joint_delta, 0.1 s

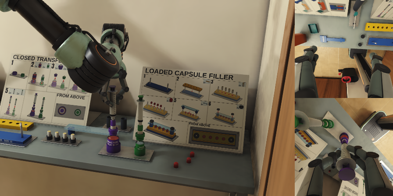R joints -3 47 109 48 -99 -122, 400 -414 197, 0 1 -100, -72 69 1, 10, tips 0 -13 143, 12 14 146, -12 15 145. L joints -36 138 120 -67 36 -55, 410 362 316, 0 0 -100, 0 -100 0, 126, tips 0 75 145, 12 -74 147, -12 -74 147. Torso joints 932. Base. Camera -644 -766 604, 92 20 -34, 23 -97 2

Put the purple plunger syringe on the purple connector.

R491501502496511781490t500517492i500485494m500486495 L500503499504499498500 B500500500
